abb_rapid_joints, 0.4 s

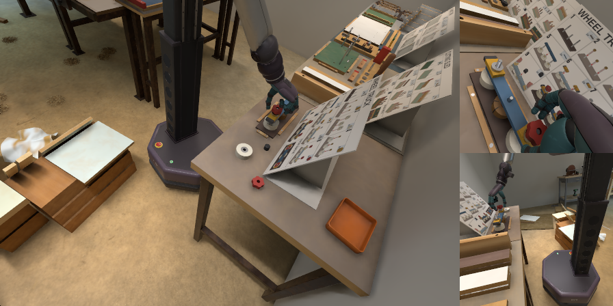R joints 41 78 34 105 143 6 136, 483 30 918, -2 2 -100, 68 73 0, 51, tips 15 14 125, 24 80 126, 6 80 126, -10 40 66, -22 39 59. Torso joints 930. Base. Camera 793 -558 1412, -39 49 -78, 62 76 17
MoveAbsJ [41.3,77.6,33.7,105.0,142.9,6.2,136.1], vmax, fine, tool0;
g_MoveTo 50.6;
Set_thumb [15.4,14.0,124.5];
Set_index [24.1,79.8,125.6];
Set_middle [5.8,79.6,125.8];
Set_ring [-10.0,40.3,65.9];
Set_little [-21.7,39.5,59.5];
Set_torso [929.6];
Set_base [0.0,0.0,0.0];

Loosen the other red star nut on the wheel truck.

MoveAbsJ [29.8,71.9,23.1,111.1,163.9,26.0,142.4], vmax, fine, tool0;
g_MoveTo 50.5;
Set_thumb [15.1,13.6,124.5];
Set_index [24.1,80.4,125.6];
Set_little [-21.8,39.6,59.0];
Set_base [-0.1,0.1,0.0];
